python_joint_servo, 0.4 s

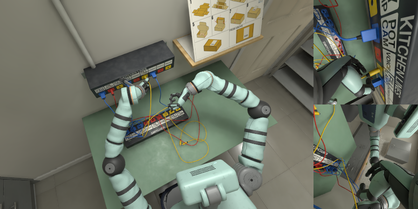R joints 126 71 -80 86 -36 69 35, 581 -64 1119, 55 67 -50, -77 64 0, 13, tips 14 21 90, 15 57 92, 5 37 62. L joints 125 41 -61 56 -102 81 -32, 718 -25 1148, 57 -82 -8, 1 -9 100, 11, tips 14 -23 90, 14 -56 92, 5 -37 63. Torso joints 104. Base. Camera 256 128 1806, 43 -17 -88, -43 -90 -3
right.servo_j([2.201, 1.241, -1.392, 1.494, -0.629, 1.212, 0.603])
right.gripper.move(0.013)
right.move_thumb(0.014, 0.021, 0.090)
right.move_index(0.015, 0.057, 0.092)
right.move_middle(0.005, 0.037, 0.062)
left.servo_j([2.179, 0.708, -1.060, 0.985, -1.782, 1.410, -0.554])
left.gripper.move(0.011)
left.move_thumb(0.014, -0.023, 0.090)
left.move_index(0.014, -0.056, 0.092)
left.move_middle(0.005, -0.037, 0.063)
torso.move(0.104)
base.move(0.000, 0.000, 0.000)

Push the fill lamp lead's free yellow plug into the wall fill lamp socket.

right.move_thumb(0.015, 0.022, 0.090)
right.move_index(0.015, 0.058, 0.092)
left.servo_j([2.179, 0.712, -1.060, 0.992, -1.783, 1.410, -0.550])
left.gripper.move(0.010)
left.move_index(0.014, -0.056, 0.091)
left.move_middle(0.006, -0.036, 0.061)
